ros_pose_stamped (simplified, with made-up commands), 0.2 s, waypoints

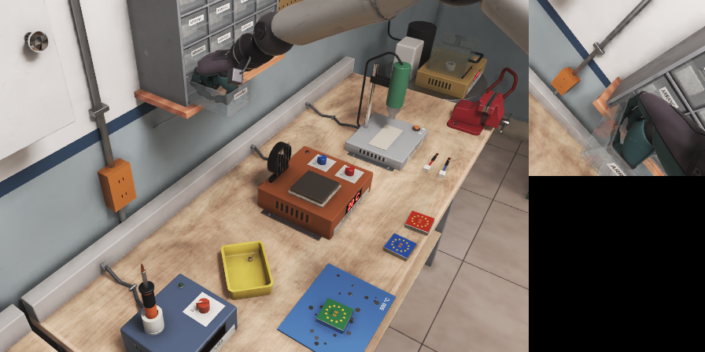R 809 -54 381, 19 -19 -96, 98 6 18, 2, tips 18 34 106, 18 58 108, 6 44 64, -10 42 58, -22 41 53. Camera 312 734 901, 33 -71 -62, -90 -44 2
pose: {position: {x: 0.8089, y: -0.0538, z: 0.3810}, orientation: {x: 0.685, y: 0.716, z: -0.003, w: 0.134}}
gripper: {position: 0.0024}
thumb: {thumb_x: 0.0180, thumb_y: 0.0336, thumb_z: 0.1063}
index: {index_x: 0.0184, index_y: 0.0576, index_z: 0.1079}
middle: {middle_x: 0.0062, middle_y: 0.0444, middle_z: 0.0641}
ring: {ring_x: -0.0103, ring_y: 0.0418, ring_z: 0.0575}
little: {little_x: -0.0217, little_y: 0.0411, little_z: 0.0527}

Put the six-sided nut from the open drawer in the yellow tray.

pose: {position: {x: 0.8090, y: -0.0554, z: 0.3842}, orientation: {x: 0.656, y: 0.741, z: 0.003, w: 0.142}}
gripper: {position: 0.0002}
thumb: {thumb_x: 0.0183, thumb_y: 0.0366, thumb_z: 0.1048}
index: {index_x: 0.0185, index_y: 0.0543, index_z: 0.1061}
middle: {middle_x: 0.0062, middle_y: 0.0444, middle_z: 0.0640}
ring: {ring_x: -0.0106, ring_y: 0.0420, ring_z: 0.0572}
little: {little_x: -0.0209, little_y: 0.0401, little_z: 0.0535}
